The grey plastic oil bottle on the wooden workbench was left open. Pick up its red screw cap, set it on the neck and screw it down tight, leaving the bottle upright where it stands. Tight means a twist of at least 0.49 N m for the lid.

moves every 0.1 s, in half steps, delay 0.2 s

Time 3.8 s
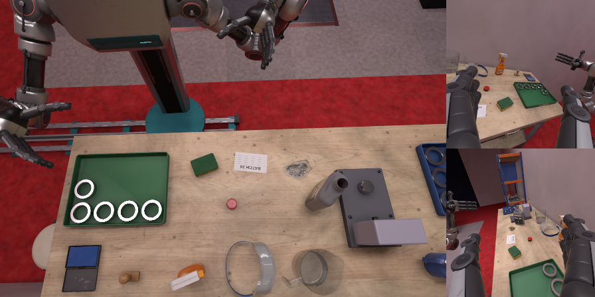C570 R394632309598507481481506402126t500425645i523574647m500574647r477574647e314701361 L512637378457507410413471539126t500576645i523426647m500426647r477426647e532714451

hold
B500504501
B500513503
B501525506
B502537509
B502548512
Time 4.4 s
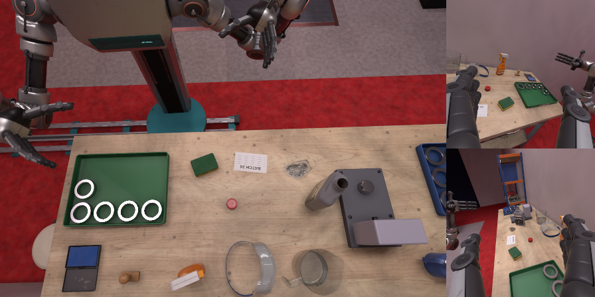C570 R397632309598506482482506402126t500425645i523574647m500574647r477574647e317701361 L515637378458507410412471539126t500576645i523426647m500426647r477426647e535714452

B502556514
B503560515
B505562515
B505561515
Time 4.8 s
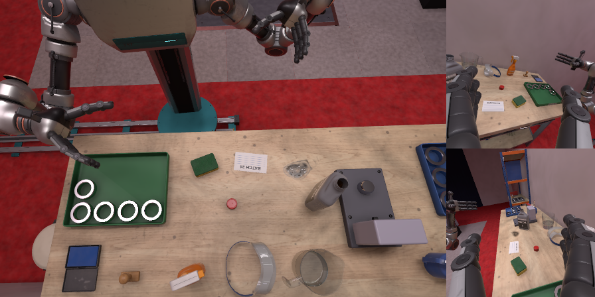C570 R426632310599507486485506401126t500425645i523574647m500574647r477574647e340701358 L541637383461507408411471535126t500576645i523426647m500426647r477426647e555714457

B505558515
B506552513
B505544511
B504534509
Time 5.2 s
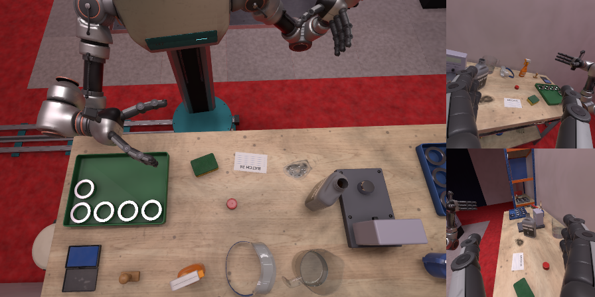C570 R460632310599507490490506401126t500425645i523574647m500574647r477574647e372701355 L571638389465507406410471531126t500576645i523426647m500426647r477426647e582714463

B503522506
B501510502
hold
hold
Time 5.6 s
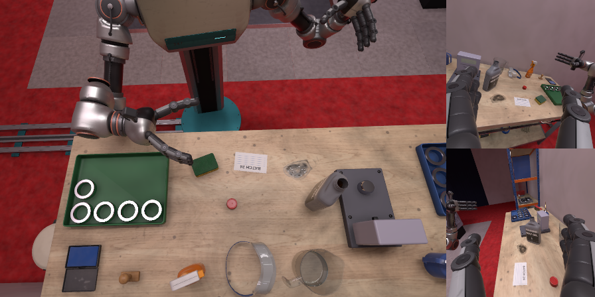C570 R477632311599507493492506400126t500425645i523574647m500574647r477574647e391701353 L587638392467507406409470529126t500576645i523426647m500426647r477426647e597714467

hold
hold
hold
hold
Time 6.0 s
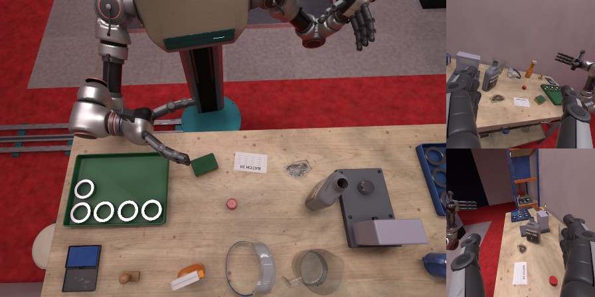C570 R475632311599507493492506401126t500425645i523574647m500574647r477574647e391701353 L585637392467507406409471529126t500576645i523426647m500426647r477426647e597714467

hold
hold
hold
L498510473505500513500t500498500i500502500m500502500r500502500
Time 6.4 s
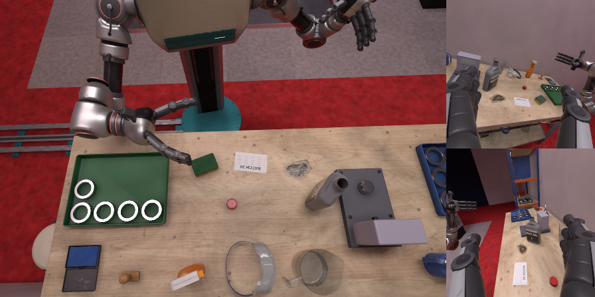C570 R476632311599507493492506401126t500425645i523574647m500574647r477574647e391701353 L586637392467507406409471529126t500576645i523426647m500426647r477426647e598714467

L494520446509498527500t500493500i500507500m500507500r500507500
L489530418513496539500t500488500i500512500m500512500r500512500
L484536398517496548500t500489500i500511500m500511500r500511500
L478540392518496554500t500491500i500511500m500511500r500511500
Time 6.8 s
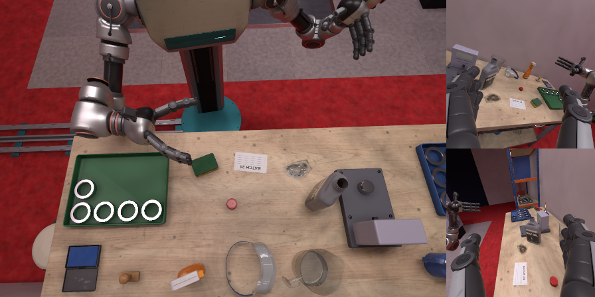C570 R476632311599507493492506401126t500425645i523574647m500574647r477574647e391701353 L585640384467507406414457527123t500571645i523431647m500431647r477431647e597714467

L475542394520494553500t500493500i500511500m500511500r500511500
L469542395521494552500t500494500i500511500m500511500r500511500
L463544397523494551500t500494500i500511500m500511500r500511500
L455542399537492548500t500493500i500511500m500511500r500511500e536472430
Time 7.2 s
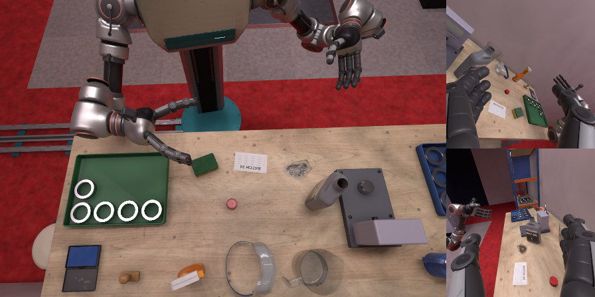C570 R476632311599507493492506401126t500425645i523574647m500574647r477574647e391701353 L580649360467508406437424516097t500560646i523445647m500445647r477445647e598714462

L448540403552490541500t500492499i500510500m500510500r500510500e558444406
L442540409557484538500t500491499i500505500m500505500r500505500e554432387
L438542414559480537500t500490500i500504500m500504500r500504500e530440369
L431542418558478536500t500490500i500502500m500502500r500502500e497456353
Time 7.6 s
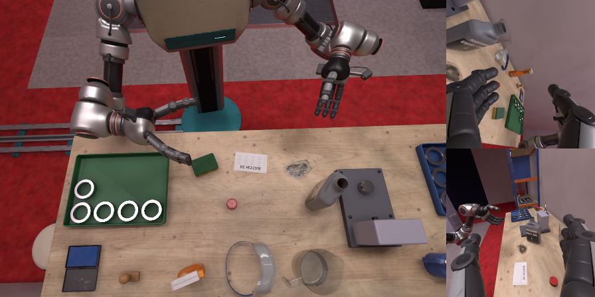C570 R476632311599507493492506401126t500425645i523574647m500574647r477574647e391701353 L569659338468525409467407486078t500553645i523458647m500458647r477458647e606708446

L422540423559474533500t500496500i500504499m500504499r500504499e469468344
L415540430558468531500t500501500i500501500m500501500r500501500e442474346
L409540435556466528500t500497500e422480355
L406540439554464524500t500491499i500503500m500503500r500503500e420472371
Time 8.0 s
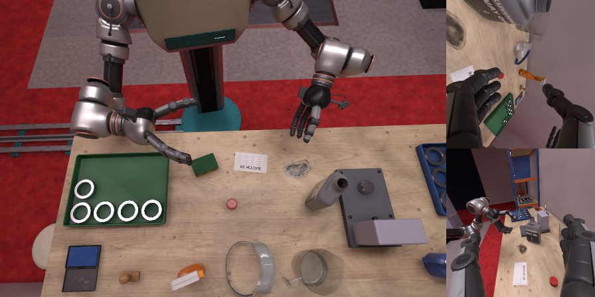C570 R476632311599507493492506400126t500425645i523574647m500574647r477574647e391701353 L554669321472555421499418443066t500545645i523461646m500461646r477461646e606699416

L407544441553460522500t500499500i500499500m500499500r500499500e435448390
L412550440552456521500t500497500i500501500m500501500r500501500e453430407
L416554440550454517500t500501500i500498500m500498500r500498500e450424415
L421560440549450513500e437430421
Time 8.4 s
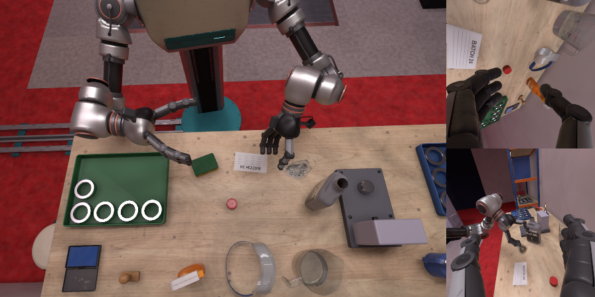C570 R476632311599507493492506401126t500425645i523574647m500574647r477574647e391701353 L533680307480579442533449420062t500541645i523462647m500462647r477462647e590692387

L424566438547448509500e423438427
L429570435545448506500e399454434
L435572436541446504500
L442574441538450501500
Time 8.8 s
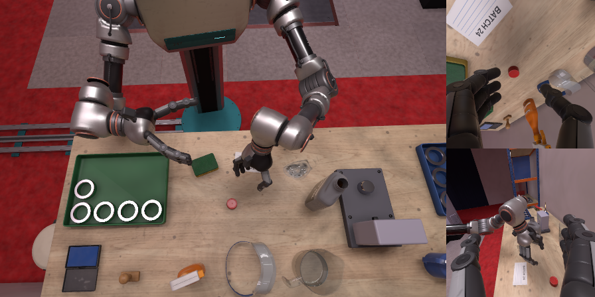C570 R476632311599507493492506401126t500425645i523574647m500574647r477574647e391701353 L516694294490594469566483427063t500541645i523460647m500460647r477460647e576676369

L452570449533456497500
L466556462525464495500
L478542474516474495500
L487524486506486499500
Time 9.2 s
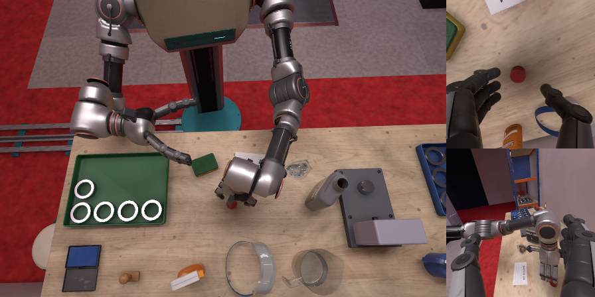C570 R476632311599507493492506401126t500425645i523574647m500574647r477574647e391701353 L505709283498600495589499453063t500541645i523460647m500460647r477460647e548667358

hold
hold
hold
hold
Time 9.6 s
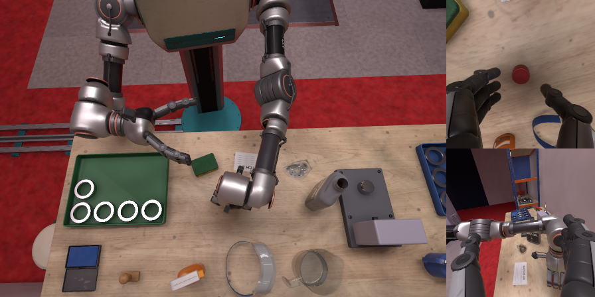C570 R476632311599507493492506401126t500425645i523574647m500574647r477574647e391701353 L503713280500600500592500462063t500541645i523460647m500460647r477460647e536660356

hold
hold
R498500501
hold
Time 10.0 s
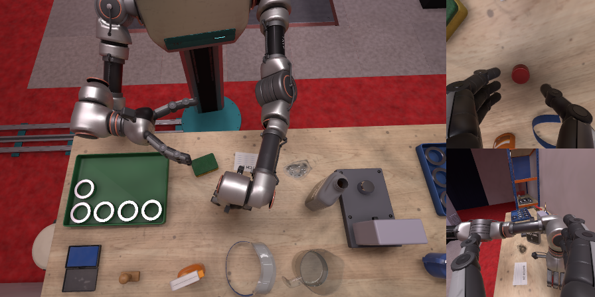C570 R476632311599507493492506401126t500425645i523574647m500574647r477574647e391701353 L503713280500600500592500462063t500541645i523460647m500460647r477460647e537661356

L499500498
hold
hold
L500514500t500495500i500505500m500505500r500505500
L500530500
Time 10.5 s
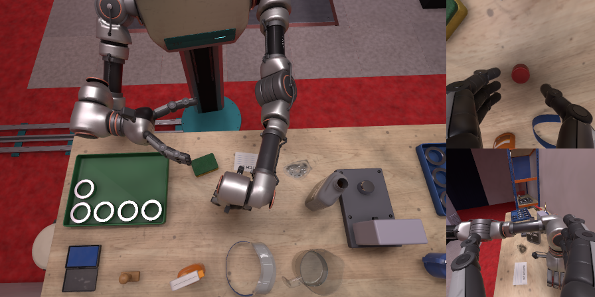C570 R475632311599507493492506401126t500425645i523574647m500574647r477574647e391701353 L503713280500600500592500462063t500541645i523460647m500460647r477460647e537661356

L498546501t500495500i500505500m500505500r500505500
L498552501t500495500i500505500m500505500r500505500
L499544503t500495500i500505500m500505500r500505500
L500528500t500495500i500505500m500505500r500505500
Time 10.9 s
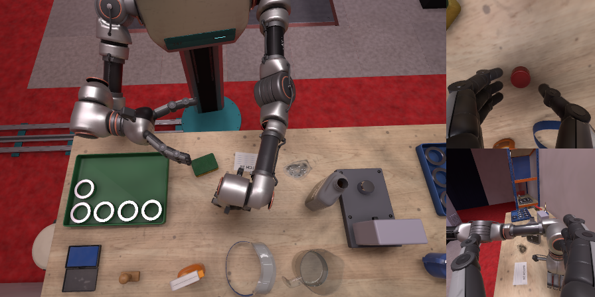C570 R476632311599507493492506401126t500425645i523574647m500574647r477574647e391701353 L502719280500600500592500462055t500538645i523464647m500464647r477464647e536663357

L500514500t500495500i500505500m500505500r500505500
Lt500495500i500505500m500505500r500505500
Lt500495500i500505500m500505500r500505500
Lt500495500i500505500m500505500r500505500
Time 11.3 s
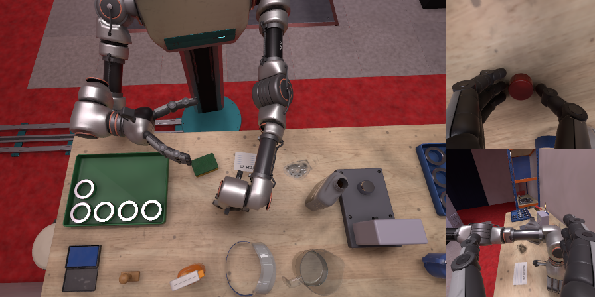C570 R476632311599507493492506401126t500425645i523574647m500574647r477574647e391701353 L502726280500600500592500462045t500533645i523470647m500470647r477470647e535665357

Lt500494500i500505500m500505500r500505500
Lt500499500i500505500m500501500r500505500
Li500505500r500505500
Li500505500r500505500
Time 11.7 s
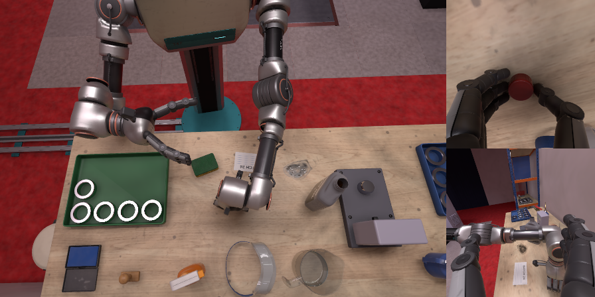C570 R475632311599507493492506401126t500425645i523574647m500574647r477574647e391701353 L502726280500600500592500462037t500528645i523476647m500474647r477476647e535666357

R502500499 Li500505500r500505500
Li500505500r500505500
Li500505500r500505500
Li500505500r500505500
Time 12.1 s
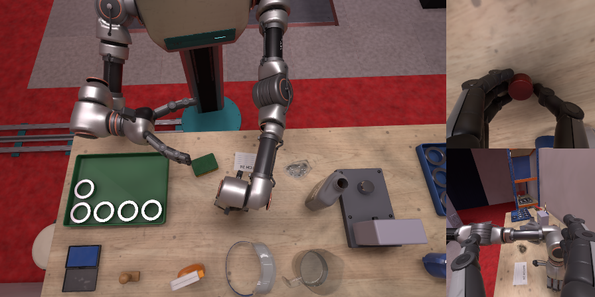C570 R476632311599507493492506401126t500425645i523574647m500574647r477574647e391701353 L502726280500600500592500462037t500529645i523481647m500473647r477481647e535666357

Li500505500r500505500
Li500501500r500505500
L502486499500494500500r500505500
L502462499500484500500r500505500
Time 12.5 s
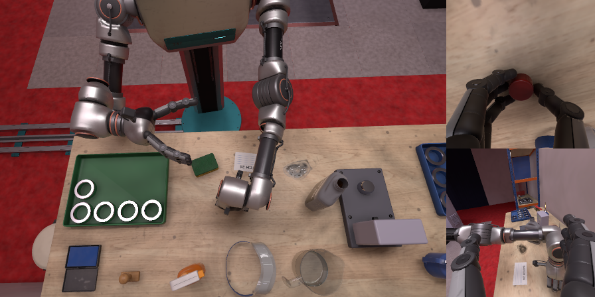C570 R476632311599507493492506401126t500425645i523574647m500574647r477574647e391701353 L502726280500600500592500462038t500529645i523485647m500474647r477487647e535666357

L509434499500474500500r500506500
L520412502500464500500t500498499i500502499r500501499
R514504496499502503500 L534402503500458500500t500493498i500504498m500503499r500502498
R539514487500508504500 L549406504502456499500t500489497i500506498m500505499r500504497
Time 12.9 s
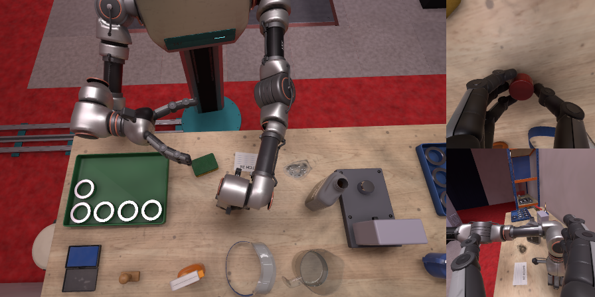C570 R476632311599507493492506401126t500425645i523574647m500574647r477574647e391701353 L503718280500600500596500472038t500529645i523485647m500474647r477491648e537663357

R565526476501514509500 L562412503502454499500t500488497i500507498m500506499r500506498
R587538470501518513500 L572420504503454501500i500506498
R600546469502522515500 L579428505501456502500m500507498r500506498e552462502
R607548472500524516500 L584432504500456500500r500505498e558460508
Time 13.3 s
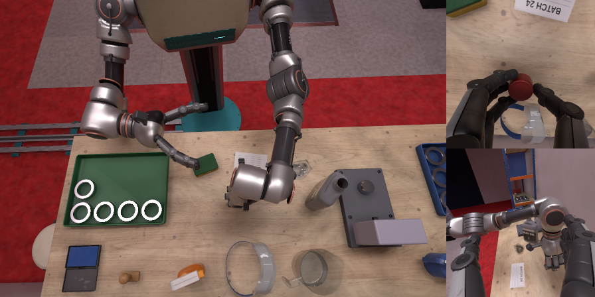C570 R483636308599511487487506401126t500425645i523574647m500574647r477574647e395700352 L513697281500600499600500506035t500527645i523487646m500474647r477491646e546656356

R607550477499524514500 L587436507502456499500m500508498e553460508
R604554480499524514500 L587436507502456499500
R604556483499524514500 L588440504500456500500
R604558488502524515500 L591444505500456500500e543456514
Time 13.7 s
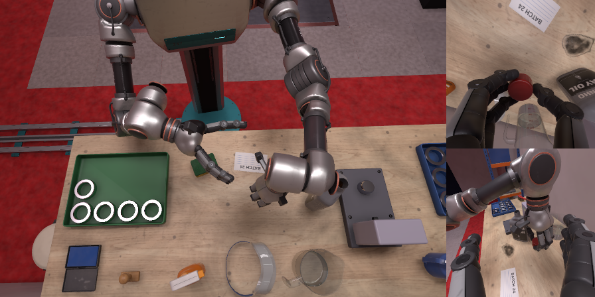C570 R506646301593522472471504405126t500425645i523574647m500574647r477574647e410701351 L532682282500600500592500539035t500527645i523489646m500474647r477493646e558647358

R604560492501522513500 L596452506500456500500
R602562496499518510500 L601460506500456500500i500503499
R601566499500512507500 L604472507500456500500
R599568500501506502500 L605482506501456497500
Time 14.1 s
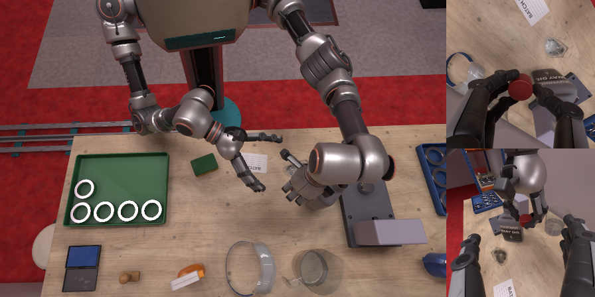C570 R528659298585532458455501411126t500425645i523574647m500574647r477574647e429701355 L552669283500600500573500568035t500527645i523489646m500474647r477493646e568638361

R593566504 L600492504501458497500
R583562507e539498519 L591498505499462498500
R570552508e521492504 L577502506499468498500
R551540505e514492501 L558504503500476500500i500502500r500502499
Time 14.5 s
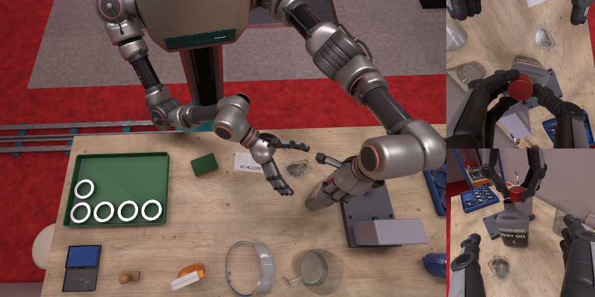C570 R550674298582535454451499413126t500425645i523574647m500574647r477574647e444702362 L575665285500600501547500588035t500527645i523489646m500474647r477493646e574632364

R530526503e509494499 L535502500499486498500
R511512503e502496499
L502500499
L500500500
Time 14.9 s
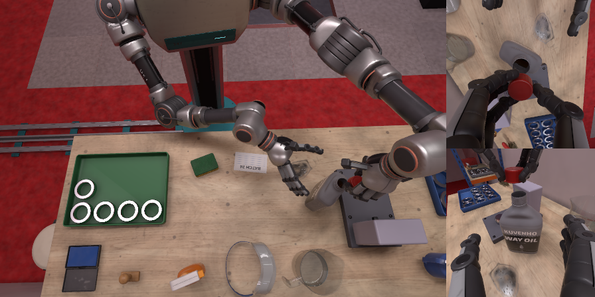C570 R562682299581534453451499413126t500425645i523574647m500574647r477574647e447700362 L588665286499600500529500596035t500527645i523488646m500474647r477493646e576628365

hold
Re489492485
Re469476463
R499498498e457458446
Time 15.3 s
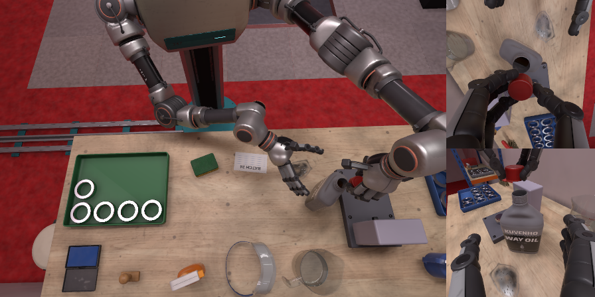C570 R562683299582534453451499413126t500425645i523574647m500574647r477574647e447700362 L588665286500600500529500596035t500527645i523488647m500474647r477493646e576628365

Re456448445
Re461444449
R500502500e465442453 Li500504498
R509512495502500499500e487460473 L490502503
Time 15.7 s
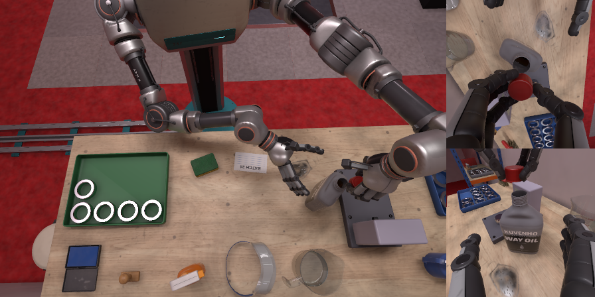C570 R562683299581534453450499413126t500425645i523574647m500574647r477574647e440693352 L588665285500600500529500596035t500527645i523488647m500474647r477493646e576628365

R521528488502502499500e515488498 L474502506
R538546482500502500500 L470506508
R549560473500504500500 L476510510
R553568471e567506535 L487514505501498502500i500503499
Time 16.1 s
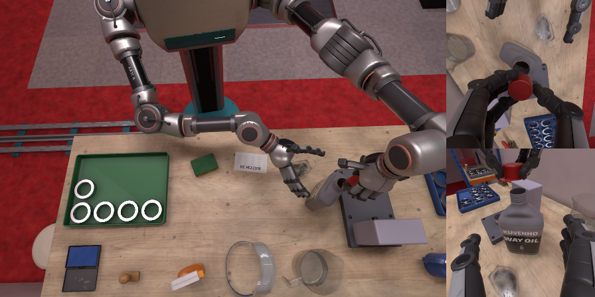C570 R564686298581534452449500414126t500425645i523574647m500574647r477574647e437685347 L586665286501600499529500596035t500527645i523488646m500474647r477493646e578631366

R552568470e569494534 L494518501t500493498i500502500m500506498r500501500
R540556474e563494533 L497520499
R528540484t500501500i500499500m500499500r500499500e549496529 L500526500
R516522491t500505500i500495500m500495500r500495500 L501528502i500503499m500507498
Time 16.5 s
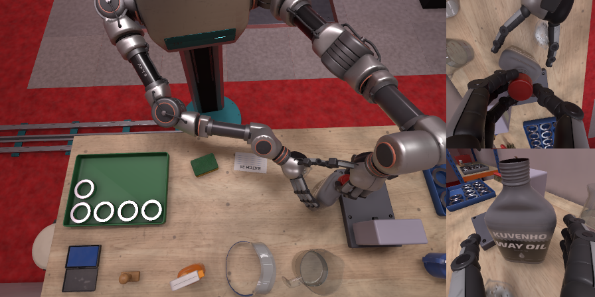C570 R576700291580534451448500415126t500425645i523574647m500574647r477574647e451685354 L582668287500600500528500596035t500527645i523488646m500474647r477492646e581636367

L500526500500502500500
Rt500504500i500496500m500496500r500496500 L500518500500518500500
Rt500503500i500496500m500496500r500496500 L499506498500540500500
R500502500t500503500i500496500m500496500r500496500 L500506500501568502500t500491498
